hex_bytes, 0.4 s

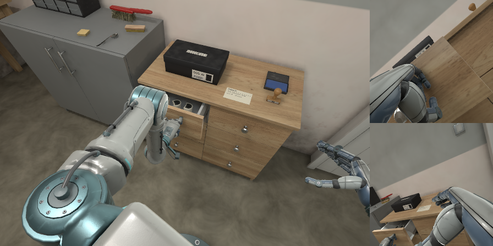R 356 466 223, -74 40 54, 50 -21 84, 93, tips 15 -10 122, 21 103 119, 4 105 123, -13 105 119, -28 101 98. L -23 768 560, 30 72 63, -29 70 -66, 8, tips 17 -29 104, 18 -67 105, 7 -36 87, -9 -32 78, -18 -32 70. Camera 817, 0 80 60, 100 0 0

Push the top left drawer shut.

8008008008008008000008008008008008008008008008008008008008008008007C8584A778338FD90FEAF8008008007FD8017F4800800800800800800800800800
